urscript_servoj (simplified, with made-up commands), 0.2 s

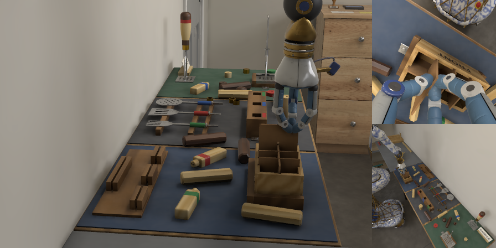R joints 13 16 9 136 -8 27 -88, 377 -35 126, 2 -2 -100, 0 100 -2, 0, tips 0 -9 147, 6 4 146, -5 4 146. Torso joints 576. Base. Camera 455 1135 512, 12 -94 -32, -99 -12 0
servoj([0.2337, 0.2865, 0.1492, 2.3686, -0.1338, 0.4719, -1.5439])
rq_move(255)
set_thumb([0.000, -0.009, 0.147])
set_index([0.006, 0.004, 0.146])
set_middle([-0.005, 0.004, 0.146])
set_torso([0.576])
set_base([0.000, 0.000, 0.0000])

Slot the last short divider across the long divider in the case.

servoj([0.2213, 0.3272, 0.1366, 2.3764, -0.1535, 0.4220, -1.5239])
rq_move(233)
set_thumb([0.000, 0.009, 0.136])
set_index([-0.013, -0.008, 0.131])
set_middle([0.016, -0.009, 0.130])
set_base([0.000, 0.000, 0.0002])
